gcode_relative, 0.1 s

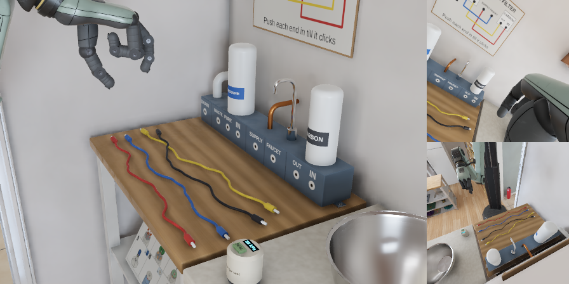R 560 37 1220, 23 11 -97, 88 39 26, 32, tips 20 21 148, 20 90 144, 8 54 76, -14 52 67. Base. Camera 788 -781 1465, -8 91 -41, 100 9 0

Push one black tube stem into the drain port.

G91 G1 X0.0 Y0.0 Z0.0 A0.0 B0.0 C0.0 S31.6
M100 (base) 21.2 0.4 2.3
